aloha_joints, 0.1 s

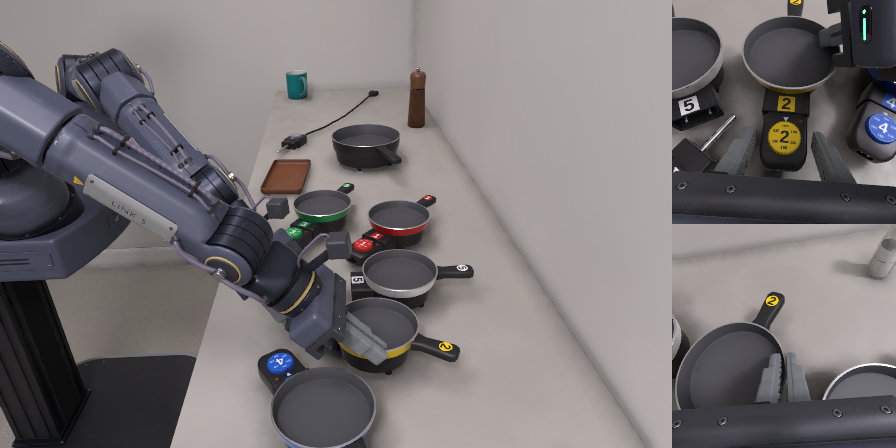R joints 47 50 23 76 -24 10 -22, 646 -491 879, 70 -3 -71, -5 -100 -1, 5. L joints -60 98 -28 34 -10 29 40, 554 -379 857, 60 -33 -73, -49 -87 -1, 60. Torso joints 532. Camera 599 -996 1335, 1 88 -47, 100 -3 -4
[-1.045, 1.706, -0.491, 0.588, -0.175, 0.514, 0.701, 0.55, 0.815, 0.868, 0.404, 1.324, -0.421, 0.166, -0.383, 0.05, 0.532]

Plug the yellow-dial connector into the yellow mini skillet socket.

[-1.036, 1.626, -0.439, 0.660, -0.175, 0.497, 0.608, 0.55, 0.838, 0.886, 0.444, 1.299, -0.419, 0.207, -0.403, 0.00, 0.532]
